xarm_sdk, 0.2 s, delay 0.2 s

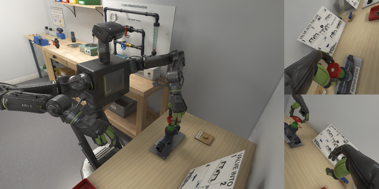R 406 -323 221, 31 14 -94, 86 38 34, 30, tips 15 24 124, 24 69 125, 7 70 125, -10 40 66, -21 39 60. L 501 33 175, 0 0 -100, -76 65 0, 49, tips 14 -10 124, 24 -74 125, 5 -74 125, -10 -42 56, -22 -41 51. Base. Camera 773 -592 713, -52 68 -51, 77 63 5
right.set_servo_cartesian([406.1, -322.8, 220.6, 160.0, -0.1, 113.7])
right.set_gripper_position(266)
right.move_thumb(15.0, 24.4, 124.4)
right.move_index(24.1, 69.3, 125.3)
right.move_middle(6.7, 69.6, 124.9)
right.move_ring(-9.7, 40.2, 65.6)
right.move_little(-21.1, 39.4, 59.5)
left.set_servo_cartesian([501.0, 32.6, 175.2, -180.0, 0.3, -130.7])
left.set_gripper_position(435)
left.move_thumb(14.0, -9.9, 124.3)
left.move_index(24.3, -74.0, 125.0)
left.move_middle(5.2, -74.1, 125.2)
left.move_ring(-10.1, -42.5, 56.0)
left.move_little(-21.8, -41.5, 50.7)
base.move(0.0, 0.0, 0.0)

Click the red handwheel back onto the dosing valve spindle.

right.set_servo_cartesian([405.7, -323.3, 220.6, 160.0, -0.1, 113.7])
right.set_gripper_position(265)
right.move_thumb(15.0, 24.5, 124.4)
right.move_index(24.1, 69.1, 125.2)
right.move_ring(-9.8, 40.1, 65.5)
right.move_little(-21.5, 39.3, 58.9)
left.set_servo_cartesian([504.3, 32.3, 173.4, -180.1, 0.2, -130.7])
left.set_gripper_position(305)
left.move_thumb(18.1, -45.2, 116.6)
left.move_index(21.7, -57.7, 121.4)
left.move_middle(5.1, -59.5, 121.0)
left.move_ring(-10.5, -42.0, 55.8)
left.move_little(-21.4, -41.5, 50.6)
